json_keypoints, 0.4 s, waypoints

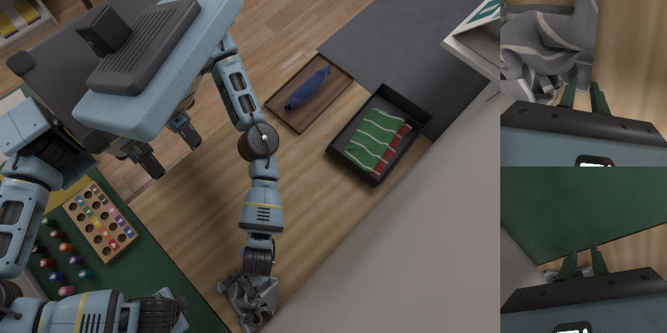R 525 -302 108, 4 -1 -100, -99 16 -4, 26. L 581 -83 22, -1 -10 -99, -93 37 -3, 26. Base. Camera 583 -85 1004, -24 23 -94, 69 72 0
{"right": {"points": [520.5, -300.4, 227.9, 547.4, -305.6, 108.8, 502.2, -298.4, 107.1]}, "left": {"points": [582.8, -71.1, 141.5, 560.1, -74.6, 21.5, 602.9, -91.6, 22.7]}, "base": [0.0, 0.0, 0.000]}

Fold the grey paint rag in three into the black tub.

{"right": {"points": [520.5, -300.4, 228.0, 547.4, -305.5, 108.9, 502.2, -298.4, 107.2]}, "left": {"points": [583.5, -71.7, 131.7, 561.0, -75.1, 11.6, 603.8, -92.2, 12.9]}}
